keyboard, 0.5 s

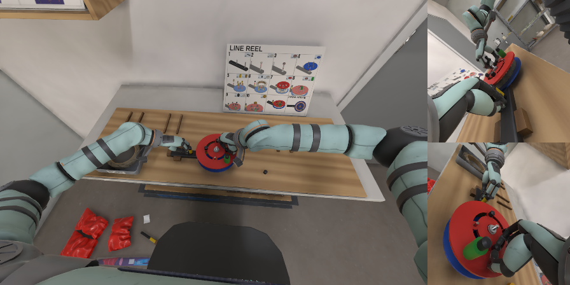R 44 517 320, 2 100 3, -70 -1 72, 6, tips 15 24 91, 15 48 92, 5 38 52. L -126 548 331, 29 95 6, -94 30 -17, 0, tips 12 -43 102, 19 -46 105, 4 -40 103. Base. Camera 587, -1 83 56, 100 1 0

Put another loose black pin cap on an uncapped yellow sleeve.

R> d7 r42 s4 k1 q10 z21 thumb -2 -11 0 index -2 16 -1 middle 0 0 6
